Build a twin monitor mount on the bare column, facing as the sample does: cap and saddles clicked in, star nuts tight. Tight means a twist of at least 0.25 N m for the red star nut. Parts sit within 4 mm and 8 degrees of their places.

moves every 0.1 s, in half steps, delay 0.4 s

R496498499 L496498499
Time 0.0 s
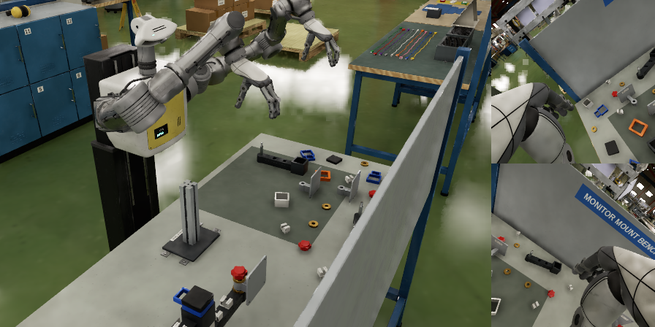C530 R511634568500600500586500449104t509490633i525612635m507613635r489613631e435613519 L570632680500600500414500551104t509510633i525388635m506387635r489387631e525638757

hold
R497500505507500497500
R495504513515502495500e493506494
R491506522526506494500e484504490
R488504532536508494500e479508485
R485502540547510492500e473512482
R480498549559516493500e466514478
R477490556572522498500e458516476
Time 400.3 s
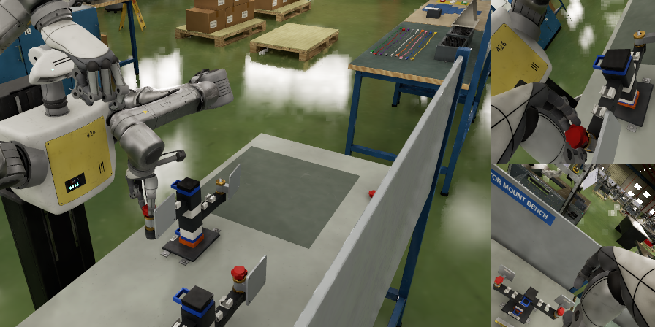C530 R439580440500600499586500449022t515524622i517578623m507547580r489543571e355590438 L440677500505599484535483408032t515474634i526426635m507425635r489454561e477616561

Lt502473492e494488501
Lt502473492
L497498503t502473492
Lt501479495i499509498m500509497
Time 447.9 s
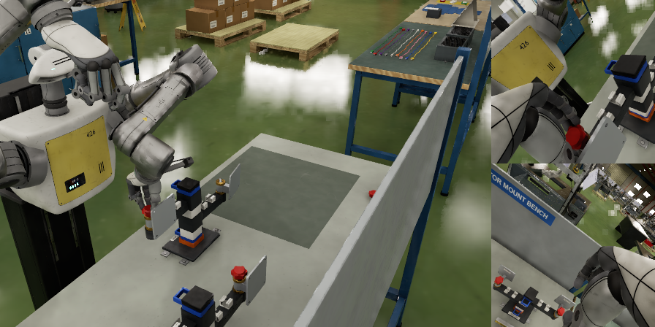C530 R439580440500600499586500449022t515524622i517578623m507547580r489543571e355590437 L440677500502600498558497418035t514475634i526424636m507424636r489457571e466601558

Lt503466487m499517493r500500497
Lt503465487i497517495m499518493r500500497
Lt504461484i497519494m499520492r500500497
Lt505457481i497522493m500522491r500500497
Lt505456479m500523490r500499497
Lt505456479r500499497
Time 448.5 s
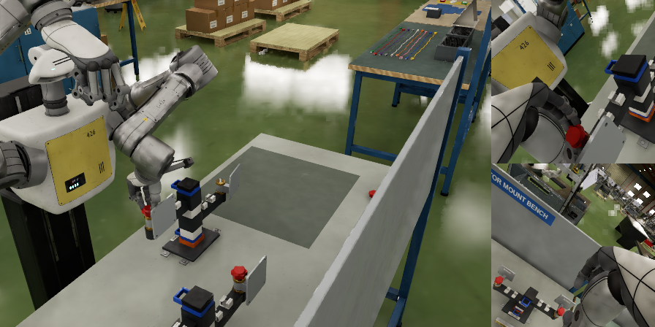C530 R439580440500600499586500449022t515524622i517578623m507547580r489543571e355590437 L440677500502600498557497418031t515472634i526425635m506425635r489457568e466601558

Lt505456479r500499497
L499498506498506500500t505456479r500499497
L499498506498516500500t505456479
L499498506500524500500t505456480r500499499e493504488
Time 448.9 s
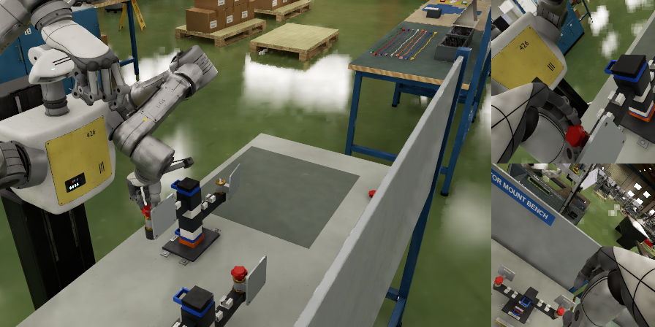C530 R439580440500600499586500449022t515524622i517578623m507547580r489543571e355590437 L440677500502600498557497418030t515472634i527426635m507425635r489456564e466601558

L499498504500528500500t505456480r500498499
L499500504500530500500t505456480
L501500506500530500500t505457480
L501498506498524500500t505456480m500522491
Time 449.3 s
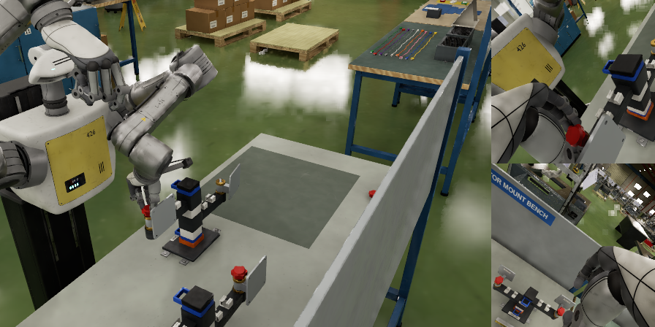C530 R439580440500600499586500449022t515524622i517578623m507547580r489543571e355590438 L440677500501600497551497414030t515472634i527426635m507425635r489455561e465601558

Lt505456480
Lt505456480
L501500504500506498500t505456479i496523492
Lt505456479
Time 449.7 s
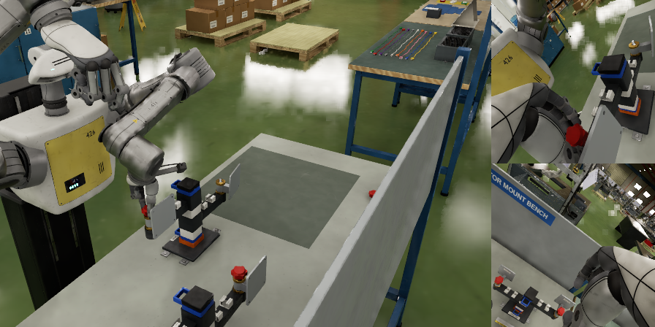C530 R439580440500600499586500449022t515524622i517578623m507547580r489543571e355590438 L440677500501600497535497407030t515472634i526426635m506426635r489453560e465602556

Lt504456480
L501500506500512500500t504456480e495500495
L501500506500522500500t504456480
L501500504498530500500t504456479
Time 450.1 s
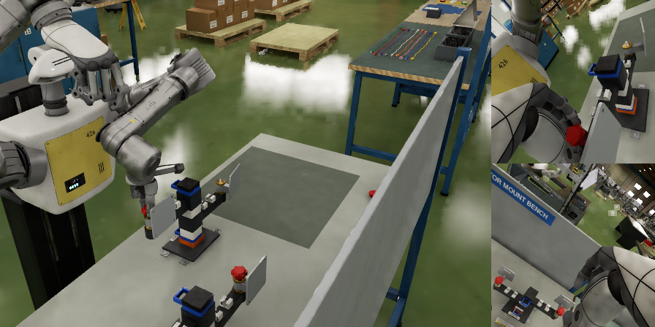C530 R439580440500600499586500449022t515524622i517578623m507547580r489543571e355590438 L440677500501600497532497405030t515472634i525425635m505426635r489453560e464602556

L501500504498532500500t504456479
L501500506500534500500t504456480e494502490
L501500504500534500500t503456479
L497500503500526500500t503456479
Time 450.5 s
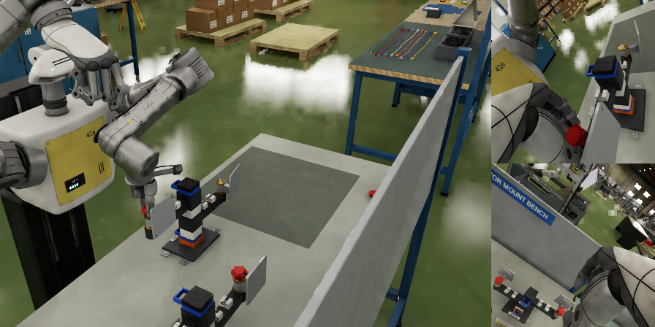C530 R439580439500600499586500449022t515524622i517578623m507547580r489543571e355590438 L440677500501600497524497403030t515472634i524425635m504426635r489453560e464602555

L495500503498516500500t503456480i499521493m500524490
Lt503456479i498520493
Lt503457480m501525489
L495500505500504500500t503457480i497518494
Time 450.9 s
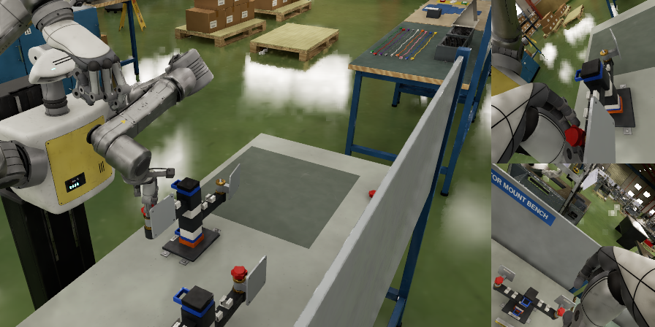C530 R440580440500600499586500449022t515524622i517578623m507547580r489543571e355590437 L441677500500600497503497400030t515472634i525427634m505425635r489453560e463603554

Lt500477493i499510498m501513496
L495500503t500499500i501500500m499500500
Lt500501500
Li500499500m499500500
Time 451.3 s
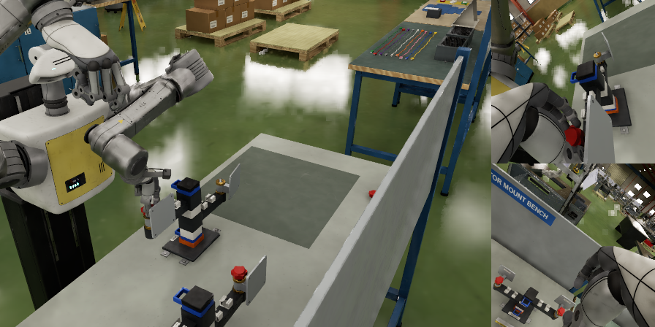C530 R439580440500600499586500449022t515524622i517578623m507547580r489543571e355590437 L441677500500600497500497400029t515472634i525428634m506424635r489453560e463603554

Lt500499500m500499500
Lt500499500i499499500
Lt500503499i499495500m500495500
Lt499507499i499491500m501494500r500502505
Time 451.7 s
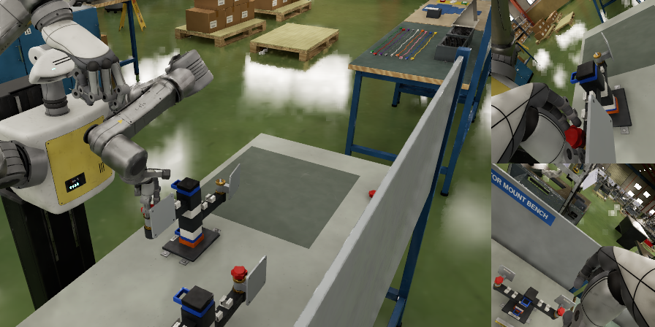C530 R439580440500600499586500449022t515524622i517578623m507547580r489543571e355590437 L440677500500600497499497400034t514475634i527427635m504423636r489453560e463603554

Lt499507500i499490500m502496500
Lt499503500i500496500r500501506
Li500501500m501501499r500501506
Lt500498500r500501505
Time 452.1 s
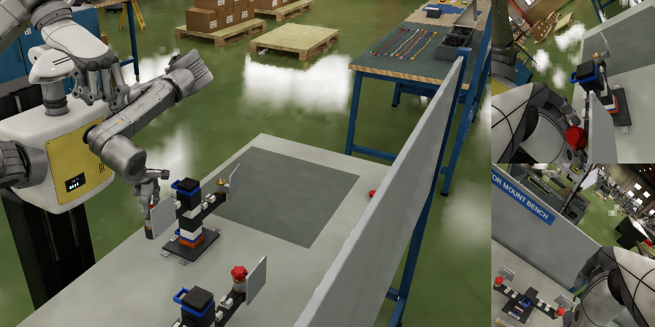C530 R439580440500600499586500449022t515524622i517578623m507547580r489543571e355590437 L440677500500600497498497400042t514478633i525421635m504418636r489454561e463603554

Lr500501504
hold
hold
Rt500499501i499501502
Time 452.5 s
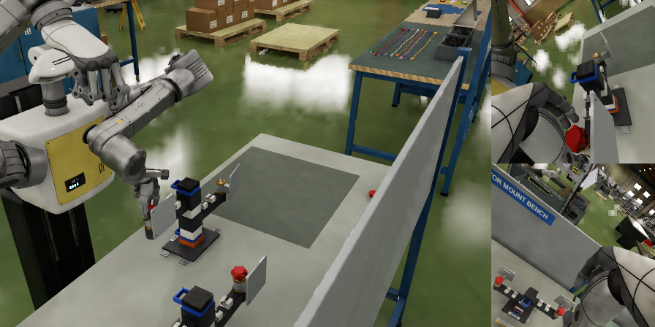C530 R439580440500600499586500449022t515524622i517578623m507547580r489543571e355590437 L440677500500600497498497400048t513481633i525417635m506418635r489456568e463603554

Rt498494506i498509508
Rt496482511i498521511
Rt495472510i500528508
Rt495475504i501523502
hold
Rt499493498
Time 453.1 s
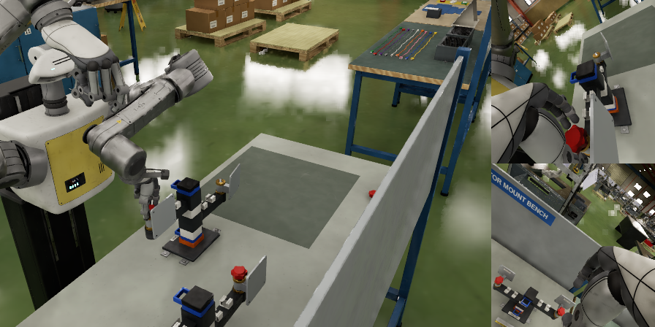C530 R439580440500600499586500449030t514520627i516585630m507547580r489543571e355590437 L440677500500600497498497400046t514480634i525418635m506418635r489456571e463603554

hold
hold
hold
hold
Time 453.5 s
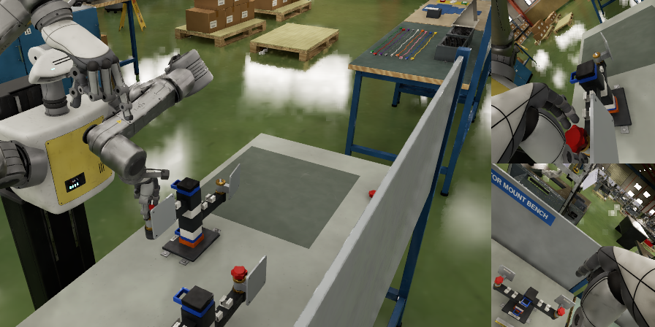C530 R439580440500600499586500449071t509492634i516612634m507547580r489543571e355590437 L440677500500600497498497400046t514480634i525418635m506418635r489456571e463603554

hold
Rt501505501i500494501 L503472507500494500500
Rt501508501i500490501 L507444514500486500500e495474519
Rt502510501i500489501 L515430526500472500500e500464537
Rt502510500i500490500 L522430538500456500500e507464549
Rt502510500i500490500 L528442546500446500500e516470557
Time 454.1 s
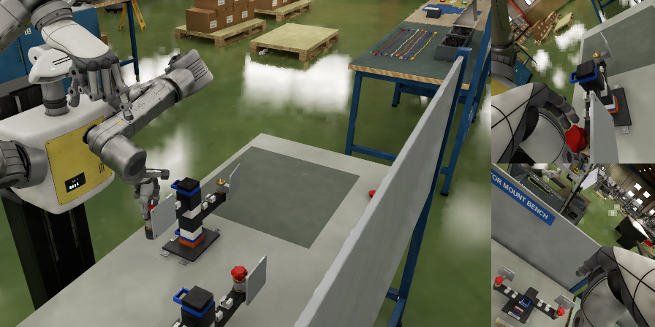C530 R439580440500600499586500449074t509490633i516612634m507547580r489543571e355590437 L440677500500600497498497400046t514480634i525418635m506418635r489456571e463603554

Rt502511500i500489500 L530456546500442500500e519476560
Rt502511500i500489500 L530466546502442500500e521480560
Rt502511500i500489500 L530472548502442500500e520482564
Rt502510500i500490500 L530476548502440500500e519484568
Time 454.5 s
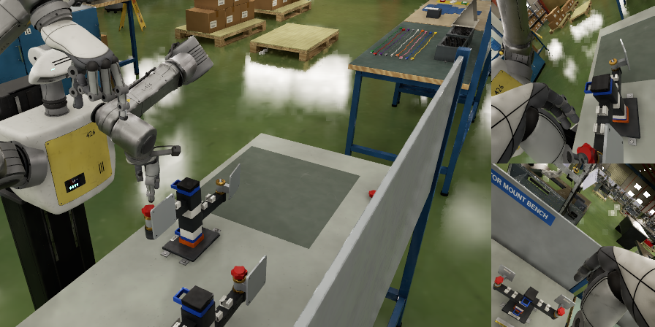C530 R439580440500600499586500449056t510501634i516599635m507547580r489543571e355590438 L443663505500600496520496402046t514480634i525418635m506418635r489456571e463595562

Rt501509500i500490500 L530480548500440502500e530500575
Rt501507500i500489500 L529484550500442502500e547522581
Rt501507500i500495500 L531486550500442502500e556540585
Rt501508500i500495500 L532488548500442500500e553546588
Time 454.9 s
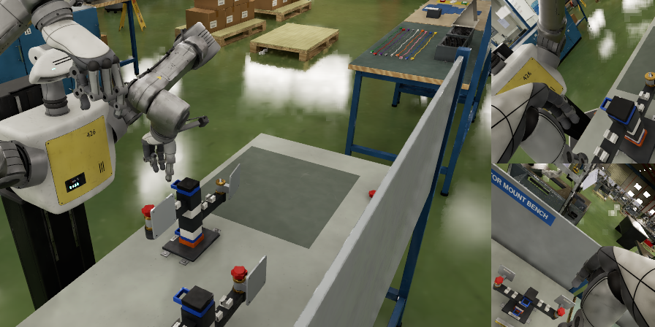C530 R439580440500600499586500449033t513516634i516583635m507547580r489543571e355590437 L451655516502600497564497424046t514480634i525418635m506418635r489456571e468588581

R501502506t500504499i501493498 L532488548502440500500e545550588
R507514524t502523493i504472491m500500497r500500498 L530490548501440502500e533544590
R515530549500498500500t500500501i500499500m499500500r500500501 L530492548500442502500e522538591
R528548574t499497501i499506502m500500501r500500501 L531492550500442500500e507524592
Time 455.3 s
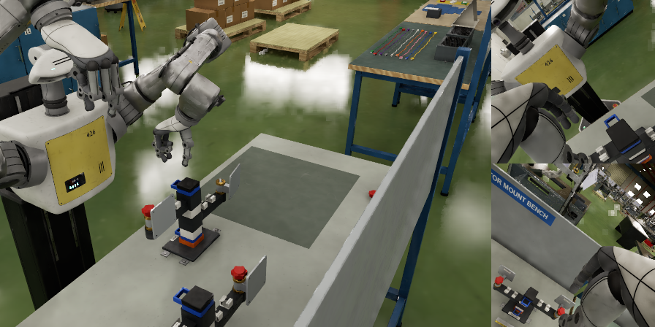C530 R439580440500600499586500449019t514524634i516573635m507547580r489543571e355590437 L457652525502600498589497454046t514480634i525418635m506418635r489456571e476592596

R536560591500496500500t499492503i498514504 L531494550500440500500e493510593
R539568597500496500500 L529494550500440502500e483502591
R539568597500496500500 L530494548500442502500e478502587
R539568595 L530496548500442500500e472506586
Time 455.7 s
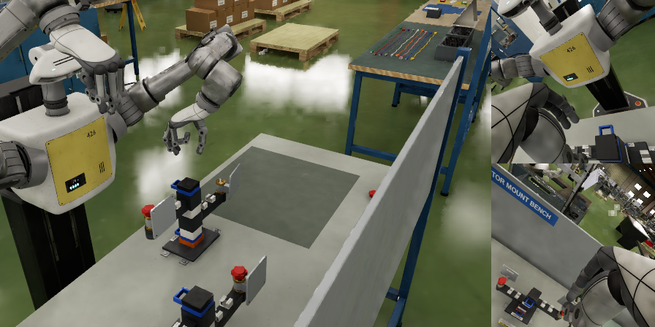C530 R441583445500600499586500450000t517540631i519556631m507547579r489543570e356591437 L464650535502600500600498498046t514480634i525418635m506418635r489456571e483601616

R539568595502496500500 L530496548500442500500e468510583
R538568595502496500500 L530496548498442500500e467512581
R538566595500496498500 L530498546498442500500e466512576
R538566595500496498500 L530498546500440498500
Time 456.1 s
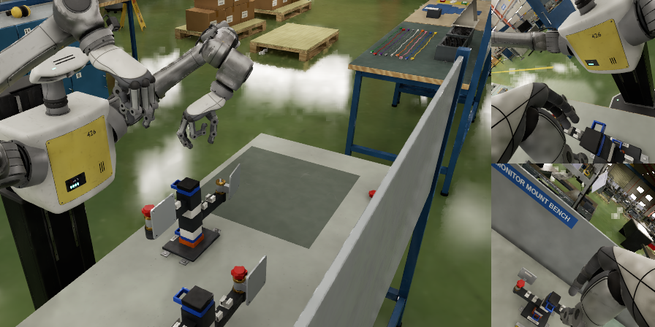C530 R451600468500600498588499452010t515531634i517569635m507547581r489543572e364592438 L472649547501600501588499548046t514480634i525418635m506418635r489456571e477602642

R538568595502494500500 L530498548500440498500
R538570593 L530498548500442500500
R536568593500496498500 L530500546500442500500
R536568593500496498500e573510548 L528500546500442500500
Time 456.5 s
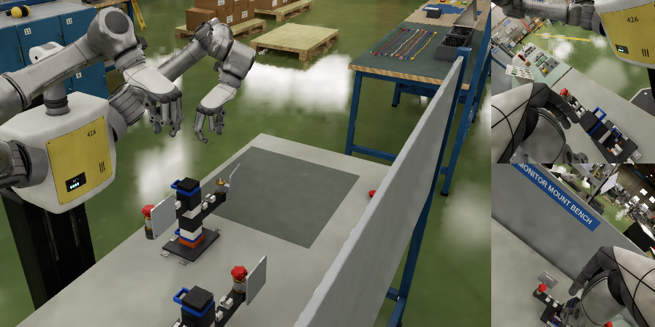C530 R459613486500600498589499454010t515532634i517569635m507547581r489543572e373592441 L478649556501600501563499578046t514480634i525418635m506418635r489456571e471604656

R536568593500496498500e572512552 L528500548500442498500
R536568591500496498500e575518556 L528500548500440498500
R536568591500496500500e576522561 L530500548500440498500
R536570591502496500500e573526564 L530502546500442498500
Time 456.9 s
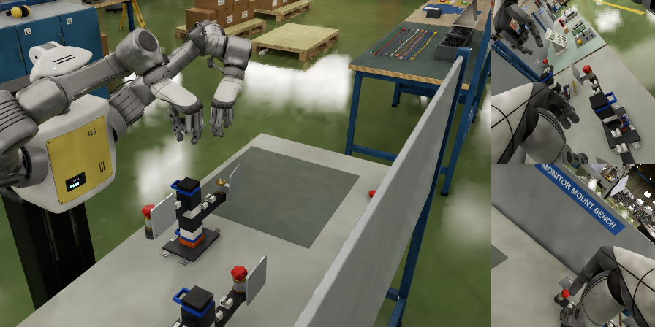C530 R468629507500600498590500457010t515532634i517569635m507547581r489543572e389593449 L486649567500600501522499598046t514480634i525418635m506418635r489456571e463610671

R536570591502494499500e571530568 L530502546500442500500
R537570589e568534571 L530502548500442500500
R536572591500496498500e564538577 L529502550500442498500
R536572591500496498500 L531502550500442498500
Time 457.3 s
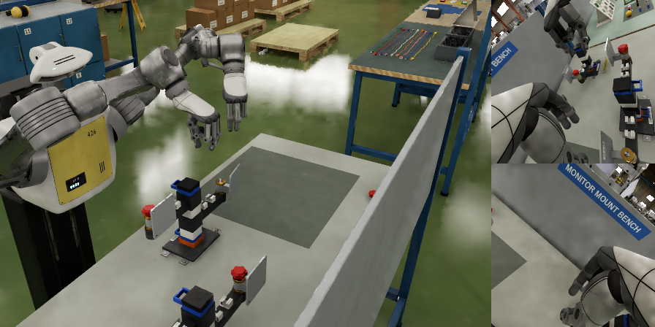C530 R478646530499600498592500460010t515532634i517569635m507547581r489543572e409597466 L494650579500600501472499596046t514480634i525418635m506418635r489456571e454618683

R535572586500496498500 L531502550500442498500
R533568578500496498500 L530502546502446499500
R527562568 L527502543502452499500
R521552550500498498500 L524500538502464499500
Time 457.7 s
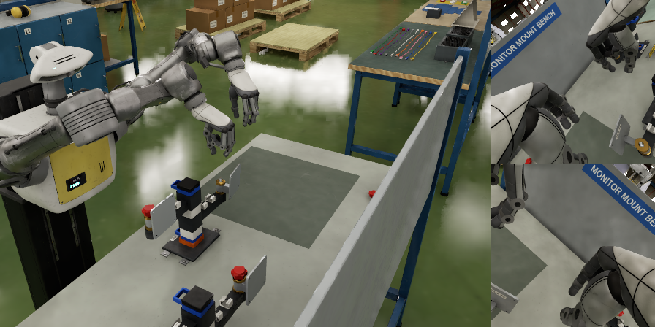C530 R485660548499600498593500463010t515532634i517569635m507547581r489543572e420602479 L500650588499600500437500578046t514480634i525418635m506418635r489456571e450622687

R513542534 L519498531502474500500
R505522515e508514518 L509498516502486500500
Re501502506
hold
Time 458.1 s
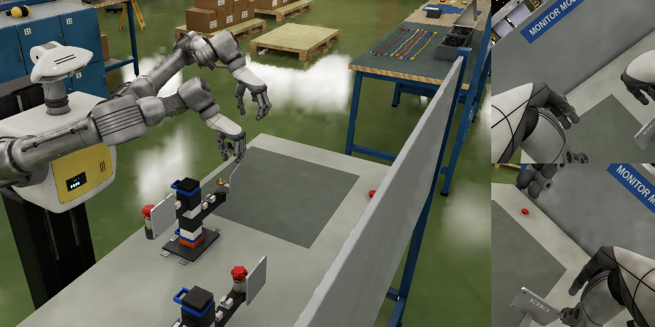C530 R493677568499600497594500465010t515532634i517569635m507547581r489543572e431614498 L508651600500600499410500543046t514480634i525418635m506418635r489456571e447625690

hold
hold
hold
R499498498 L497498497
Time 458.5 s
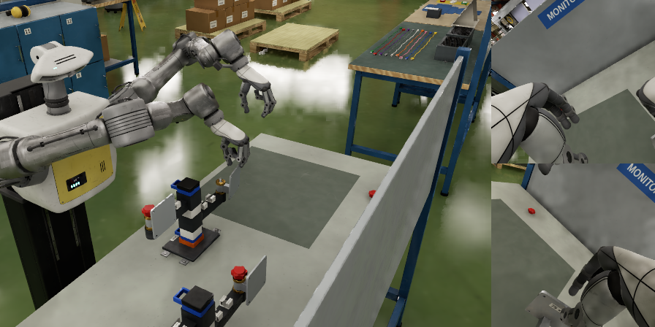C530 R495682571499600498594500466010t515532634i517569635m507547581r489543572e432616500 L510652604500600500406500535046t514480634i525418635m506418635r489456571e447625690

R497498495
L495496497
hold
hold
L498498500
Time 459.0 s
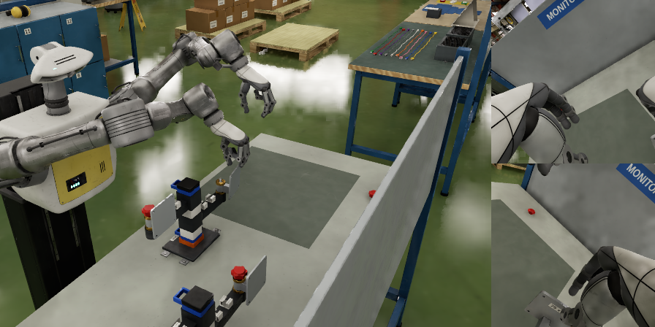C530 R495682571500600498594500466010t515532634i517569635m507547581r489543572e432616500 L510652603500600500407500535046t514480634i525418635m506418635r489456571e447625690

R496504499
R496516499502498499500
R496522499
R496524499
R496520501
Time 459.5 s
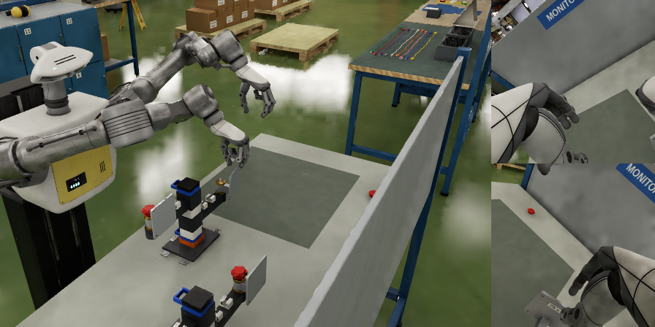C530 R495682570500600498594499466010t515532634i517569635m507547581r489543572e432616500 L510651603500600500407500536046t514480634i525418635m506418635r489456571e447624689

R496512501
R496506499
hold
hold
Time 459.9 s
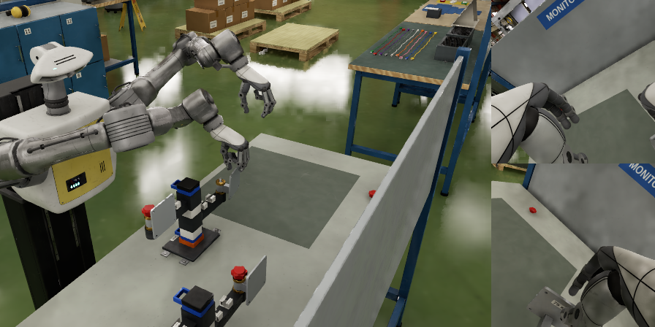C530 R495687570500600499594499466010t515532634i517569635m507547581r489543572e433619499 L510651603500600500407500536046t514480634i525418635m506418635r489456571e447624689

hold
Rt501503500i500499500
Rt501505500i500497500
Rt501505500
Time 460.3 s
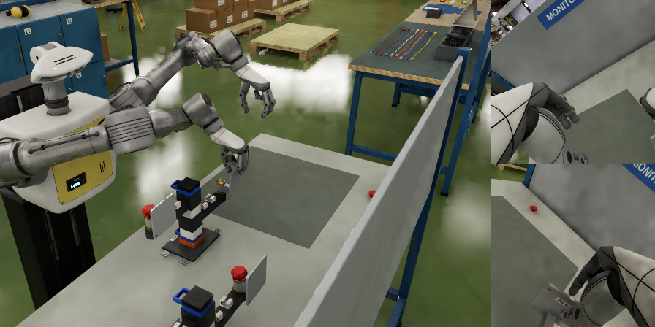C530 R495688570500600499594499466010t515532634i517569635m507547581r489543572e433620499 L510651603500600500407500536046t514480634i525418635m506418635r489456571e447624689

Rt501504500i500497500
Rt500504500i500496500
Rt500504500
Rt500504500i500496500
Rt501504500i501496500
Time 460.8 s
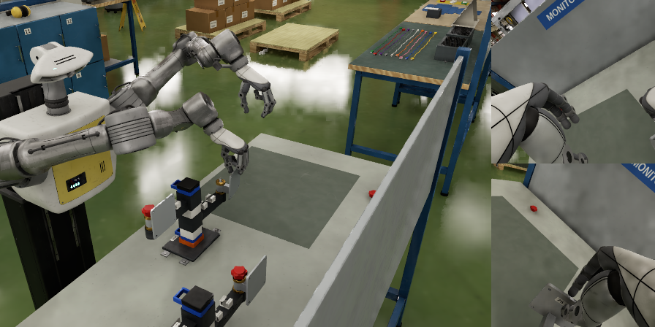C530 R495688570500600499594499466003t516537634i517566635m507547580r489543572e433620499 L510651603500600500407500536046t514480634i525418635m506418635r489456571e447624689

Rt501504500i501496500
Rt500501500i500496500
Rt500499500i500496500
Rt501513495i502488495m500500498r500500499
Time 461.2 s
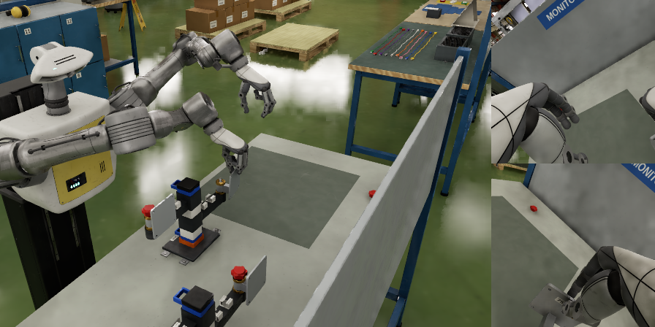C530 R495688570500600499594499466000t517541634i517562635m507547581r489543572e433620499 L510651603500600500407500536046t514480634i525418635m506418635r489456571e447624689

Rt503529487i505475487m500500496r500500497
Rt506541477i508464477
Rt505539478m500500496r500500497
Rt505539478i508465478m500500497r500500497
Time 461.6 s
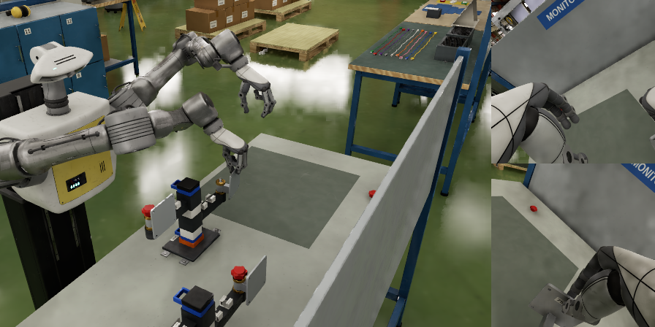C530 R495688570500600499594499466000t517542634i518558635m507547580r489543571e433620499 L510651603500600500407500536046t514480634i525418635m506418635r489456571e447624689

Rt505538478m500500497r500500497
Rt505538478m500500497r500500497
Rt505538478m500500497r500501497
R499498498500502500500t505538479m500500497r500501497
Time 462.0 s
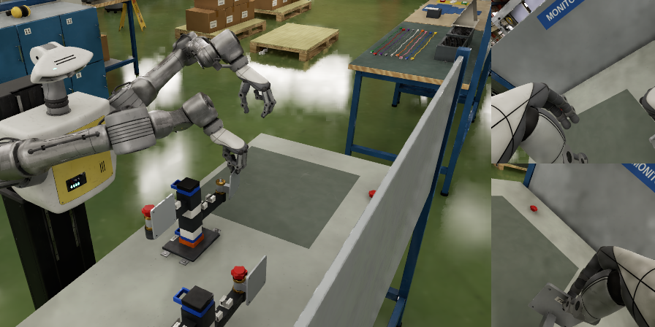C530 R494688570500600499594499466000t518544634i518557635m507547575r489543567e433620499 L510651603500600500407500536046t514480634i525418635m506418635r489456571e447624689

R497498495500508500500t505538479m500500497r500501497
R495498495500514500500t505538479m500500497
R495498495498514500500t505538479m500501498r500501498
R495498495499512498500t505538479m500501498
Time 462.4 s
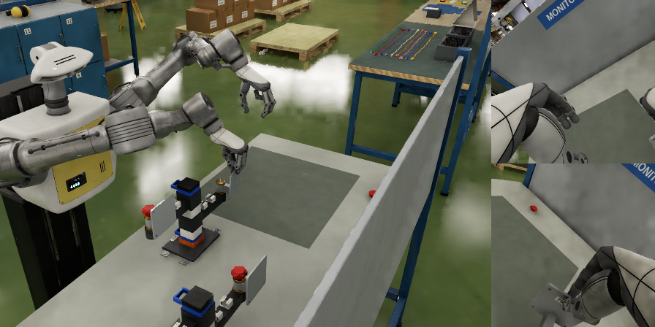C530 R495688570500600499594499466000t518544634i518557635m507547571r489544563e433620499 L510651603500600500407500536046t514480634i525418635m506418635r489456571e447624689

Rt505538479m500501499r500502499
Rt505538479
R499498498t505538479
Rt505538479
